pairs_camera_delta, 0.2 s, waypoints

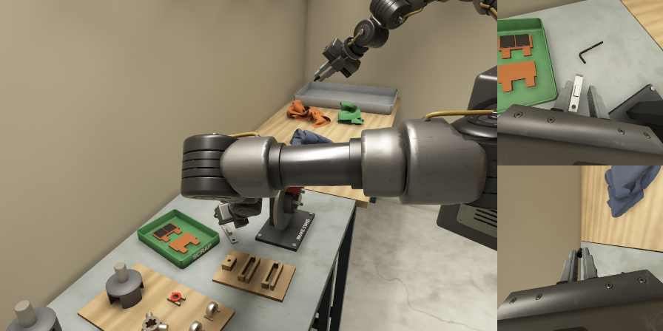R 235 -294 1147, -53 36 77, 75 63 22, 11. L -56 158 1042, -26 38 89, 91 -21 35, 30. Base. Camera 687, -3 -89 -46

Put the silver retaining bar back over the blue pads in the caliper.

R: position x=+0 y=+0 z=+1 grip=-11 | L: position x=-4 y=+13 z=+15 grip=-8 | base forward=+0 left=+0 turn_left=+0.0
